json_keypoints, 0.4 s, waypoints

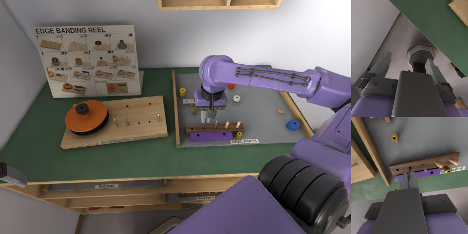R 373 -325 898, 0 0 -100, -49 -87 0, 7. L 428 276 951, 0 0 -100, 0 -100 0, 94. Base. Head -31 52. Camera 114 -40 1382, 52 -32 -79, -52 -85 0
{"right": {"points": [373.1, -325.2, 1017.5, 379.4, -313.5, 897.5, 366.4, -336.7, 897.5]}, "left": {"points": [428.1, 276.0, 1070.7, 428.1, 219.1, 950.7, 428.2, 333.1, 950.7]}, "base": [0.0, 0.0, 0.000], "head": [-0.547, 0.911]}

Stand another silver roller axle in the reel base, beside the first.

{"right": {"points": [444.8, -193.1, 1040.8, 449.7, -184.4, 920.8, 440.0, -201.9, 920.8]}, "left": {"points": [428.1, 276.6, 1070.5, 428.2, 219.6, 950.5, 428.3, 333.6, 950.5]}, "head": [-0.549, 0.910]}
